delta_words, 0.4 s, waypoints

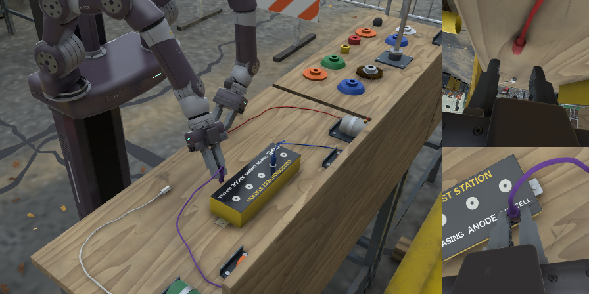R -4 752 894, 33 81 -48, -82 0 -57, 13. L -9 814 1182, -42 71 -57, 81 1 -58, 37. Base. Camera 863, 0 60 80, 100 0 0

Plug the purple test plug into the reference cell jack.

R right 26 down 6 near 23 tipnear 7 ccw 5 tipright 6 close 13 L right 0 ccw 1 B500500500
